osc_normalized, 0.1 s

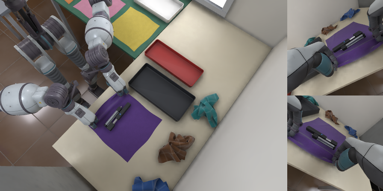R 427 -153 19, 2 0 -100, 100 0 2, 0, tips 21 56 149, 29 68 153, 6 65 151. L 426 57 18, 3 -1 -100, -100 0 -3, 0, tips 23 -56 148, 30 -69 152, 6 -70 152. Base. Camera 784 -165 1047, -21 27 -94, 78 63 0

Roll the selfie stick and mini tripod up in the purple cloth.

[0.000, 0.000, 0.000, 0.000, 0.000, 0.000, 1.00, 0.000, 0.000, 0.000, 0.000, 0.000, 0.000, 0.000, 0.000, 0.000, 0.004, 0.002, 0.000, 0.000, 0.000, 0.000, 1.00, 0.000, 0.000, 0.000, 0.000, 0.006, -0.002, 0.000, 0.000, 0.000, 0.000, 0.000, 0.000]
